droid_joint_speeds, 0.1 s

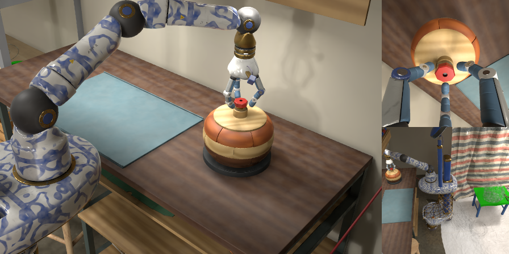R joints -3 58 -59 60 47 83 -157, 619 -223 210, 0 0 -100, -37 93 0, 52, tips 0 -34 146, 29 17 146, -30 17 146. Torso joints 578. Base. Camera -410 -944 918, 63 56 -54, 67 -74 1

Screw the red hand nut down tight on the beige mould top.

[0.01, 0.00, 0.01, 0.00, -0.01, 0.00, -0.06, 0.65, 0.000, 0.025, 0.000, -0.033, -0.017, 0.000, 0.016, -0.007, -0.002, 0.000, 0.000, 0.000, 0.00]
